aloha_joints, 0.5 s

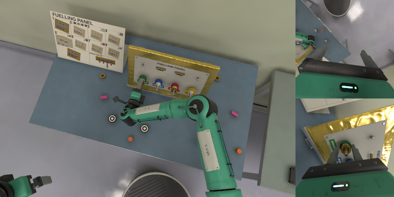R joints 84 20 -124 84 21 -92 -137, 741 -233 178, 73 -61 -30, 20 -23 95, 44. L joints 152 46 -116 107 134 -99 55, 441 239 634, 0 0 -100, 0 100 0, 110. Torso joints 807. Base. Camera 371 -102 1324, 24 -11 -97, -42 -91 0
[2.652, 0.806, -2.032, 1.870, 2.345, -1.734, 0.956, 1.00, 1.462, 0.345, -2.168, 1.458, 0.370, -1.610, -2.393, 0.40, 0.807, 0.000, 0.000, 0.000]

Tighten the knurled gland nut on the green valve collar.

[2.652, 0.803, -2.031, 1.863, 2.347, -1.738, 0.954, 1.00, 1.468, 0.346, -2.173, 1.464, 0.371, -1.610, -2.333, 0.18, 0.805, 0.000, 0.000, 0.000]
